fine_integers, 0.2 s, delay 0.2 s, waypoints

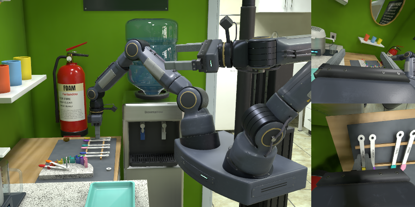R 341 -622 29, 0 0 -100, 38 93 0, 11. L 356 159 500, 69 -72 -7, -67 -68 29, 110. Base. Camera 834 985 600, -44 -87 -24, -89 45 0
34136,-62184,2881,-6044,-30827,-40,1087,35570,15889,49980,18287,-4763,15022,11000,0,0,0

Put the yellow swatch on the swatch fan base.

34356,-62007,4675,-6066,-30848,34,0,35563,15883,49981,18276,-4760,15029,11000,37,-66,4
